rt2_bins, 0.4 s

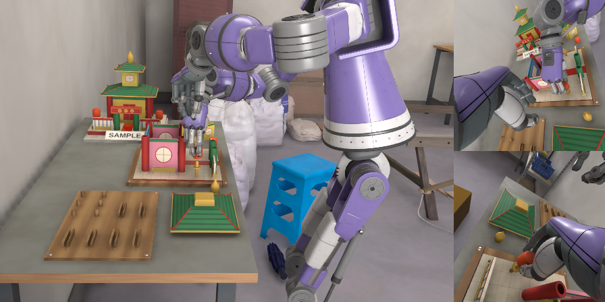R 389 34 881, 0 0 -100, 9 100 0, 22, tips 15 29 125, 24 66 125, 6 65 125, -10 43 56. L 393 169 1027, 0 -1 -100, -64 77 0, 19, tips 15 -30 124, 23 -64 125, 7 -64 125, -10 -40 66. Base. Camera 205 1343 1346, 7 -94 -33, -99 -9 5

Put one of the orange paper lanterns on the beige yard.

0 128 128 125 130 119 128 236 128 128 128 128 128 128 128 128 128 128 128 128 128 128 128 128 128 128 203 128 128 128 128 128 128 128 128 128 128 128 128 128 128 128
